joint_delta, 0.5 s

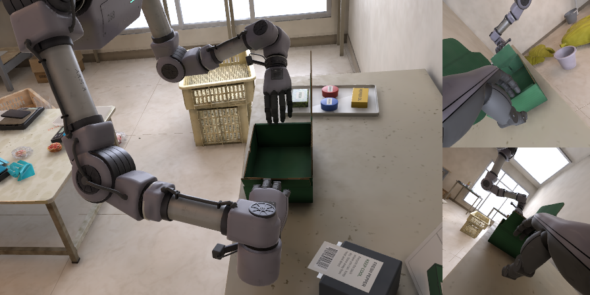R joints 16 25 68 100 -101 -97, 421 -235 870, -4 64 -77, -5 76 64, 70, tips 15 4 125, 24 89 125, 5 89 125, -15 89 121, -37 89 109. L joints 0 6 112 54 -99 -68, 390 150 889, 3 -19 -98, -10 98 -19, 43, tips 15 -18 124, 23 -76 126, 5 -75 125, -13 -76 122, -34 -76 109. Torso joints 532. Base. Camera 574 -929 1512, -26 80 -54, 96 23 -13

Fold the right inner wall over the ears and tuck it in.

R453481643516540598501t500500500i500501500m500500500r500500500l500500500 L499493493485496495501t500500500i500500500m500498502r500500500l500500500 B500500500
